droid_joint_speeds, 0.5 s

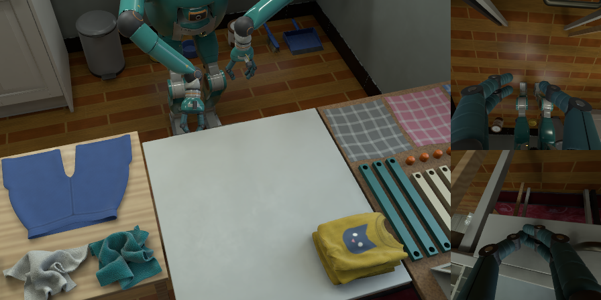R joints 130 44 -124 97 41 -62 20, 683 -153 707, 73 -22 -64, 11 97 -21, 0, tips 0 -6 145, 12 3 146, -12 3 145. L joints 140 56 -103 100 -70 73 -23, 519 91 819, 0 0 -100, 0 -100 0, 43, tips 0 31 145, 12 -29 147, -12 -29 146. Torso joints 308. Base. Camera 1729 -359 1993, -58 19 -79, 28 96 2

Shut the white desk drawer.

[-0.01, -0.01, 0.01, -0.06, 0.02, 0.03, -0.04, 1.00, 0.000, 0.000, 0.000, 0.000, 0.000, 0.000, 0.000, 0.000, 0.000, 0.00, 0.00, 0.00, 0.00, 0.00, 0.00, 0.00, 0.66, 0.000, 0.000, 0.000, 0.000, 0.000, 0.000, 0.000, 0.000, 0.000, 0.000, 0.000, 0.000, 0.000]
